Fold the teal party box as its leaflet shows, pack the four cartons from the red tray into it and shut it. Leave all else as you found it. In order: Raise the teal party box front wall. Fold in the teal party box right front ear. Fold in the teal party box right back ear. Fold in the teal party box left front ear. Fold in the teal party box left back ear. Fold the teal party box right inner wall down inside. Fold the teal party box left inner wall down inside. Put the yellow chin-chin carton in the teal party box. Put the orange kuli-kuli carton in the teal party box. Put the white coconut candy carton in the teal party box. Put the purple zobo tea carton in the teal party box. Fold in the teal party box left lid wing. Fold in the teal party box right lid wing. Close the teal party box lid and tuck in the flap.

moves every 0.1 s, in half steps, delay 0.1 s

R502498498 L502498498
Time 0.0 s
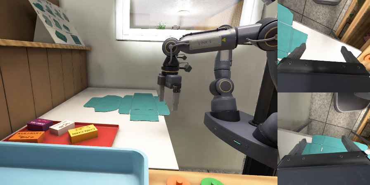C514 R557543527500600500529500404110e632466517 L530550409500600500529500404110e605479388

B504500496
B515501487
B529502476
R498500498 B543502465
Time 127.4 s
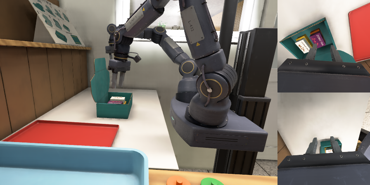C514 R458521530509600496599491495040e532468537 L473537440489599507437498422042e530444386

R502498494 L480458455496568492500
R501498474 L472460457496566492500
R502498452500500502500 L464460458496566492500
R503498442500500504500 L460462458496566492500
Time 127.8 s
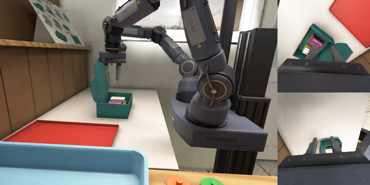C514 R458521525509600496599491495040e531467536 L466528431498600507408501461042e526446380

R501498442 L456464460496564492500
R499498444500500502500 L452470468498554494500
R495500444500500502500 L445476481498542496500
R487498447 L434486497498526498500
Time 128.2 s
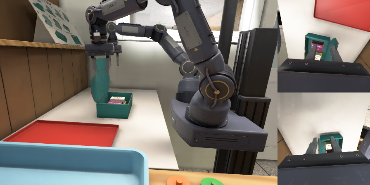C514 R458521513506600496600493495040e531465532 L455521424506600504400506501042e518452380

R480498453500502502500 L430494510498510500500
R470498457 L454500510500504500500
R466498462 L486500503
R479498477 L502498498
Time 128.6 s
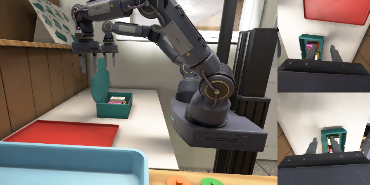C514 R451521504506600496600494494040e524467527 L445521426507600503400507506042e510458385

hold
R502498500
hold
R502502498 L502502500
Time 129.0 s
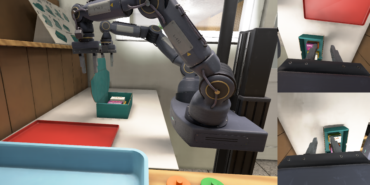C514 R450521503506600496600494494040e523467526 L446521426506600503400506506042e510458385

R504520498 L502520500
R504540500 L504540500
R504550500e497518516 L506550498
R504548500500498502460 L506548498500498502460
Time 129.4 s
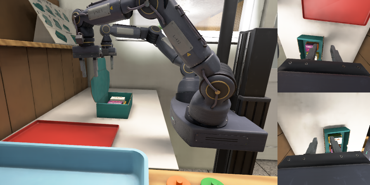C514 R450528503506600496600494494040e522469529 L446528426506600503400506506042e509459384

R504528500 L504528500500498502460
L504508500500500500460
L504500498500500500468
L502498498
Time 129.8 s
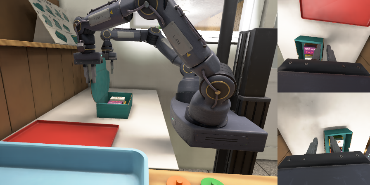C514 R451532503505600496600495495023e523470530 L446532426506600503400506505003e509459384

hold
hold
hold
hold
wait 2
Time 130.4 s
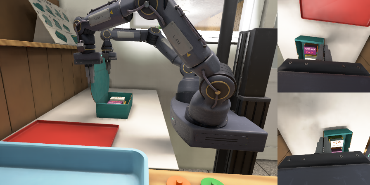C514 R451532503505600496600495495002e523470530 L446532426506600503400506505002e509459384

hold
R504498500500504500500 L504498498500496500500
R514498497502526500500 L514498499498476500500
R524498495502548502500 L524496501498452500500
R528498491504560502500 L528496505496440502500
R527498489504562500500 L528496507496438502500
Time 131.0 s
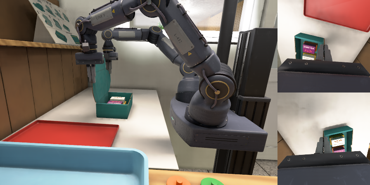C514 R454532503503600496596496471002e527466530 L449532426504600503402505481002e513455384

R523498487502560500500 L526498509498440500500
R523498485502560500500 L525498513498440500500
R521498483502560502500 L523498515498440500500
R521498479502562502500e514484491 L523498517498438500500
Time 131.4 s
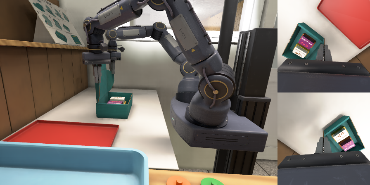C514 R459532500501600497574497432002e532460528 L454532428501600503420503441002e518451386

R517498477502562500500 L521498519498438500500
R515498477502560500500 L519498519498440500500
R513500477502560502500 L515498521498440500500
R511500475500560502500 L513498521498440502500
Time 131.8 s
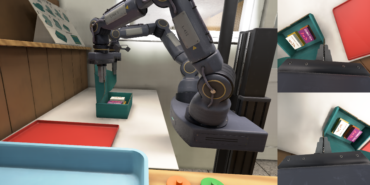C514 R462532495499600499536499407002e534457525 L458532432499600501454501411002e521449391

R509500476500558502500 L511500521500444502500
R507500478500556504500 L509500522500446502500
R511504481500546508500 L513502517500454508500
R515508485499534516500 L519508511501466514500
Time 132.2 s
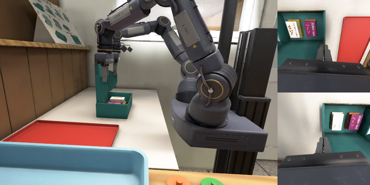C514 R463532491497600500496500400002e536454521 L460532437497600500493500400002e524448395

R524514493499518526500 L524514505503482524500
R528520497502506532500 L530518498502494532500
R532522500504500536500 L532522496502500534500
R532522500504498534500 L532522494502502534500
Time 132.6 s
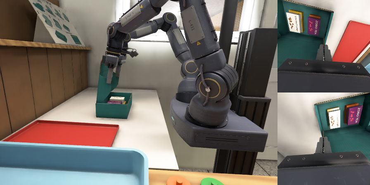C514 R468535489476597502485498401002e549447521 L465535438476597501504502400002e535442394

R530524500504498534500 L532524494500502534500
R530524502504498534500 L530524494500502534500
R528524503504498534500 L528524495500502532500
R524526503504498532500 L524526495500502530500
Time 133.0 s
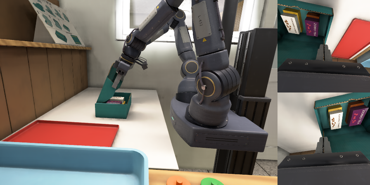C514 R474540489452587503488497401002e559443519 L471540438451587502501503400002e547439398

R520524503503498528500 L518524495499502528500
R518522503505496524500 L516524495497502524500
R514516499503496518500 L514518493497502520500
R508508498500500508500 L508508496499500510500
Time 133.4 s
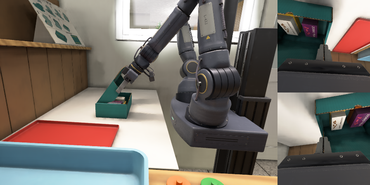C514 R478546490435575504492498400002e559443518 L475546437435576504497502400002e562442419

L502500496
hold
hold
R502500498500500500523
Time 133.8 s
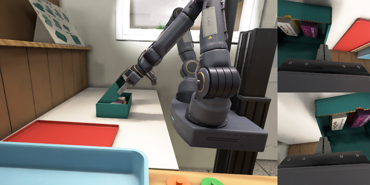C514 R478546489433574504492498400002e558443518 L476546437434575503497502400002e563443420

hold
hold
hold
hold
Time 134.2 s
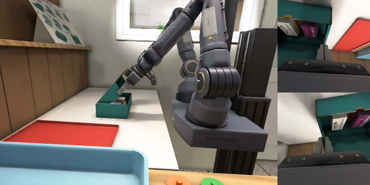C514 R478546489433574504492498400023e558443518 L475546437434575503497502400002e563443421

hold
R502498500
hold
R510488499
R528470497
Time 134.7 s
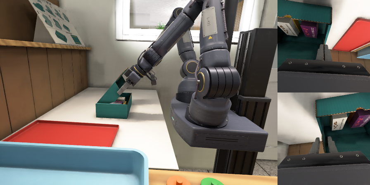C514 R479546490433574504492498400025e560443518 L475546437434575503497502400002e563443420

R536460500502494498505
R528466509506486494500
R515474515508480492500
R509476516508478492500
